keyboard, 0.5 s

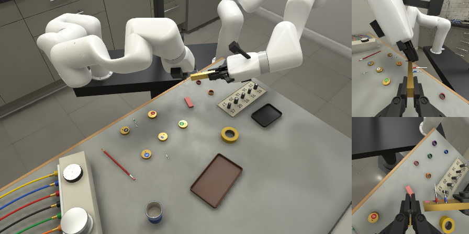R 29 596 691, 22 89 41, 97 -18 -14, 2. L 144 589 682, -94 34 5, 5 0 100, 11. Camera 757, 0 77 63, 100 0 0

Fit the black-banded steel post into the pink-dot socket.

R> d23 r10 w19 q5 l4 x2 L> x11
